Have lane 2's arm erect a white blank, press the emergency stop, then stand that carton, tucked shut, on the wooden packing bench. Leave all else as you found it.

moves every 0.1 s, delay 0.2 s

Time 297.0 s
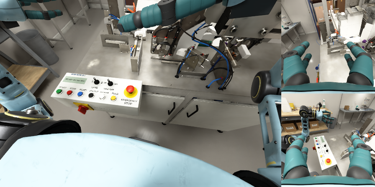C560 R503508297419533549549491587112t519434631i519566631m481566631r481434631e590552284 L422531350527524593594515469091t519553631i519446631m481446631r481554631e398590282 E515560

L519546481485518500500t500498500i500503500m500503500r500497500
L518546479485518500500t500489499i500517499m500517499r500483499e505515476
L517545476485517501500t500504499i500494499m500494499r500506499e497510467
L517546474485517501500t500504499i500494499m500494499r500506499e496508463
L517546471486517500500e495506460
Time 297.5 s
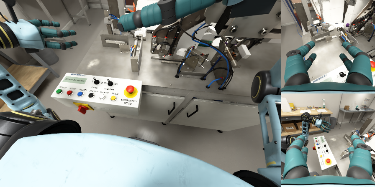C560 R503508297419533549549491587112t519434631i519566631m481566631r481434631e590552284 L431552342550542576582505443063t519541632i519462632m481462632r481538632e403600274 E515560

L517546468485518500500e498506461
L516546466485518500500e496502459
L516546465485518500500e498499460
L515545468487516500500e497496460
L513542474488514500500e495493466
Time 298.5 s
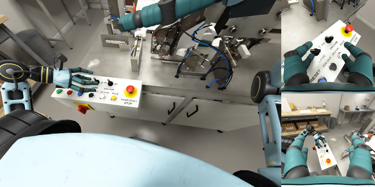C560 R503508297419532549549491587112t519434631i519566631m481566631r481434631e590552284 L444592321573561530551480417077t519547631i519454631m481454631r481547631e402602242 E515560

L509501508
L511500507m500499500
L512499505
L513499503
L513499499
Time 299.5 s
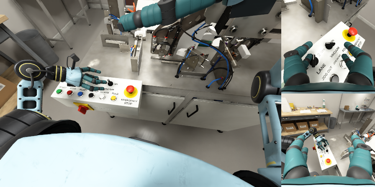C560 R503508297419533549549491587112t519434631i519566631m481566631r481434631e590552284 L451594325572562530552480417077t519547631i519454631m481449631r481547631e402602245 E515560

L495477506
L497479503m500501500
L499487500m500499500
hold
hold
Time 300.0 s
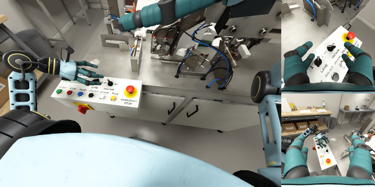C560 R503508297419532549549491587112t519434631i519566631m481566631r481434631e590552284 L449586327573562530551480417077t519547631i519454631m481454631r481547631e398600251 E515560

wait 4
L501499498
hold
hold
hold
R498514502499499499500t500505500i500495500m500495500r500505500 L480500490500494500500
R495528505498499497500 L459501480500487500500
R492538507497499496500t500505500 L444501473499482501500e513504456
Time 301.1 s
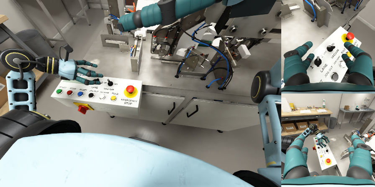C560 R503508297419532549549491587112t519434631i519566631m481566631r481434631e590552284 L449586327573562530551480417077t519547631i519454631m481453631r481547631e398600252 E515560

R491539506496499495500t500504500i500496500m500496500r500504500 L441502471499481502500e510497454
R491539507496498495500t500504500i500496500m500496500r500504500 L441502472499481502500e506490454
R492539508496498495500t500504500i500496500m500496500r500504500 L442503473499482502500e507488457
R492540509496498495500t500504500i500496500m500496500r500504500 L448504476499484502500e509491466
R492540509496499495500t500504500i500496500m500496500r500504500 L458507480498486502500
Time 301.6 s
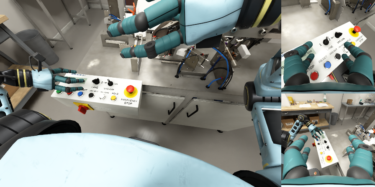C560 R500523300420539546547493588101t519442631i519559631m481559631r481441631e590562283 L426586318563562546570480432077t519547631i519454631m481453631r481547631e403600234 E515560

R493540508496499495500t500504500i500496500m500496500r500504500 L473513487499491501500
R493539508496499495500t500504500i500496500m500496500r500504500 L487517493
R492539508496498495500t500504500i500496500m500496500r500504500 L496520497
R492539508496498495500t500504500i500496500m500496500r500504500 L499519498
R492539508496499495500t500504500i500496500m500496500r500504500 L500513498
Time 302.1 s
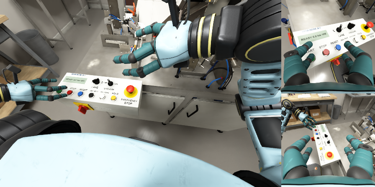C560 R496542305422548541544495589089t519448631i519553631m481553631r481447631e591571279 L409591311553564556582480446077t519547631i519454631m481453631r481547631e408599223 E515560

R492539508497499495500t500504500i500496500m500496500r500504500 L501503499
R492539509497499495500t500504500i500496500m500496500r500504500 L502487500
R491539509496498496500t500504500i500496500m500496500r500504500 L504472504499501500500
R491539509496499496500t500504500i500496500m500496500r500504500 L514469515503506500500
R492539508496499495500t500504500i500496500m500496500r500504500 L525476527507513500500
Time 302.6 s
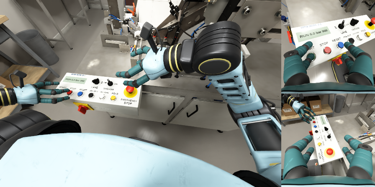C560 R491560309425556536542497591077t519454631i519548631m481548631r481452631e590578277 L408594311552564556582481446077t519547631i519454631m481453631r481547631e410600222 E515560

R492539508497499495500t500504500i500496500m500496500r500504500 L534485536509518500500
R493537507497498495500t500504500i500496500m500496500r500504500 L538490540510520500500
R495525505498499497500t500505500i500496500m500496500r500504500 L539492542511520500500
Rt500505500i500496500m500496500r500504500 L539492542511519500500
Rt500505500i500496500m500496500r500504500 L540492542511519500500
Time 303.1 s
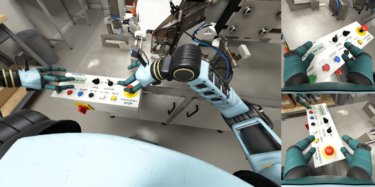C560 R488578314429563531539499592066t519460631i519542631m481542631r481458631e588584274 L419585323562560550570487430077t519547631i519454631m481453631r481547631e399598235 E515560

R501500498t500505500i500496500m500496500r500504500 L538492539511518501500
Rt500505500i500495500m500495500r500505500 L526495527508513501500
Rt500505500i500495500m500495500r500505500
Rt500505500i500495500m500495500r500505500
Rt500505500i500495500m500495500r500505500 L501498498
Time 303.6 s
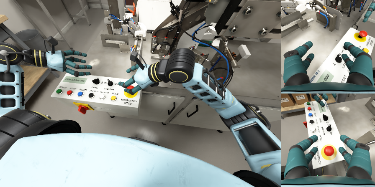C560 R487581314430564530539500592053t519468631i519537631m481537631r481463631e587585273 L436582340575554539547499412077t519547631i519454631m481453631r481547631e392593254 E515560

Rt500506500i500495500m500495500r500505500
Rt500506500i500495500m500495500r500505500
Rt500506500i500494500m500494500r500506500
R501499499t500506500i500494500m500494500r500506500 L501499499
R502499498t500506500i500494500m500494500r500506500
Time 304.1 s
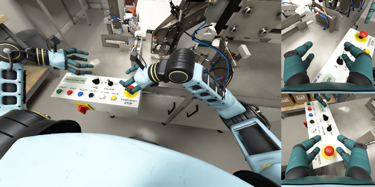C560 R487581314430564530539500592038t519476631i519530632m481530632r481470632e587585274 L437582341575553539546500411077t519547631i519454631m481453631r481547631e392593255 E515560

Rt500506500i500494500m500494500r500506500
Rt500506500i500494500m500494500r500506500 L501499499
Rt500506500i500494500m500494500r500506500
Rt500506500i500494500m500494500r500506500 L501499499
Rt500506500i500494500m500494500r500506500
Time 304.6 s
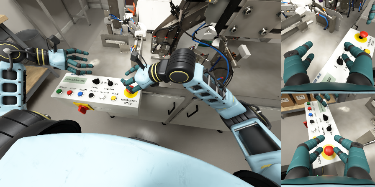C560 R487581314430564530539500592020t519485631i519521632m481521632r481479632e588585274 L437582341575553539546500411077t519547631i519454631m481453631r481547631e392593255 E515560

Rt500506500i500494500m500494500r500506500 E499500
Rt500505500i500494500m500494500r500506500 E486494
Ri500494500m500494500r500506500 E459484
Ri500494500m500494500r500506500 E425471
Ri500494500m500494500r500506500 E393458
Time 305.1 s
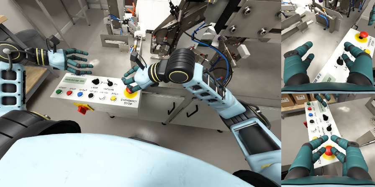C560 R486581314429564529538500592003t519494632i519513632m481513632r481487632e587585274 L436582340575553540547500412077t519547631i519454631m481453631r481547631e391593254 E514559

Rt500502499i500497499m500498499r500502499 E370449
R501499499t500504498i500494497m500495497r500505497 E359444
Rm500495498r500505498 E361446
Ri500494497m500495498r500505498 E377452
E405463
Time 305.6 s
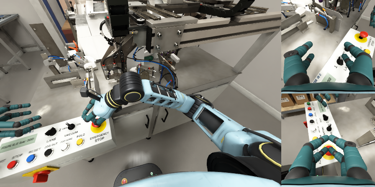C547 R446585292424564488484500599000t519495631i519508632m481507631r481493631e553589311 L389586288543553573586500449077t519547631i519454631m481453631r481547631e397597191 E482547

E441477
hold
hold
Ri500495498
hold
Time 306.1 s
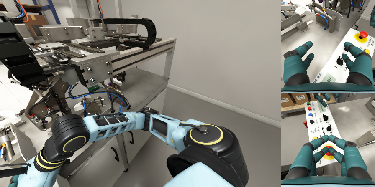C536 R424589258439564454440500580000t519496631i519508631m481506631r481494631e509592325 L375590228504553585600500495077t519547631i519454631m481453631r481547631e427601146 E455536

Rt500503498m500496498r500504498
Rt500502498
hold
Lt500501500i500498500m500499500r500502500
Ri500496498 Lt500512499i500487499m500488499r500513499
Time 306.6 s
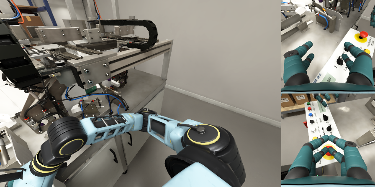C536 R424589257439564453439500579000t519496631i519508631m481506631r481494631e508593325 L375590226503553585600500496077t519547631i519454631m481453631r481547631e428601145 E454536

Lt500526495i500470494m500471494r500530494
Lt500539486i500461486m500463488r500539486
Lt500535483i500464482m500466484r500536482
Lm500476485
Lt500509493
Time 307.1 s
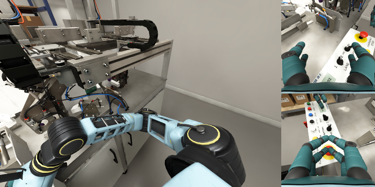C536 R424589257439564453439500579000t519495630i519508631m481506631r481494631e508593325 L375590226503553585600500496112t519572626i519429627m481429627r481571627e428601145 E454536

Rt500502499m500497498r500503498
hold
E505500
E525502
E557505
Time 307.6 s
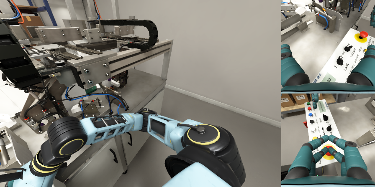C536 R424589257439564453439500579000t519495630i519508631m481507630r481493630e508593325 L375590226503553585600500496112t519594613i519407614m481407614r481593614e428601145 E454536

E590508
E615510
E625511
E618510
E595508
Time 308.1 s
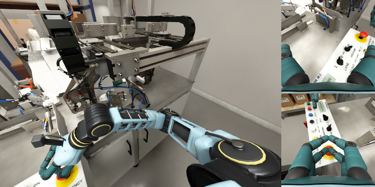C538 R437589280428564475467500594000t519495630i519508631m481507630r481493630e538592317 L381589266530553579594500465112t519594613i519407614m481407614r481593614e406600172 E472538

Ri500497498 E560505
hold
Rm500497499
hold
Rr500503499
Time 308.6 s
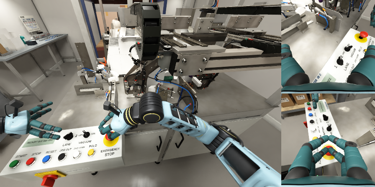C540 R466588303424564510513500599000t519495630i519508630m481507630r481493630e574591291 L411588316562553557568500426112t519594613i519407614m481407614r481593614e390600221 E499540

hold
hold
R499512500
R497524502
R498528502
R499523501
